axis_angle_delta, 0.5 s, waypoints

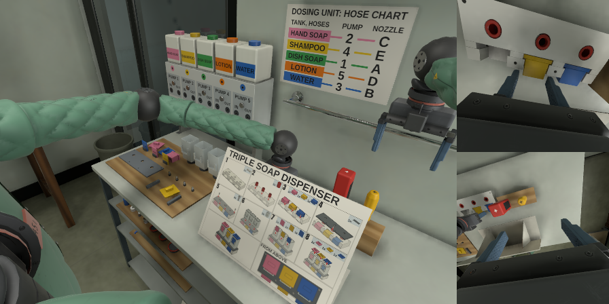R 813 -404 350, 0 0 -100, 0 -100 0, 110. L 820 -86 46, 0 0 -100, 0 -100 0, 55. Base. Camera 163 -458 669, 62 58 -52, 68 -73 0

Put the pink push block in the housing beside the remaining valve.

right rotation: -0.94 0.33 -0.03 0.1
left position: -0.4 9.2 8.0; rotation: 0.51 -0.43 0.74 0.6
base: 0.0 -0.1 0.0
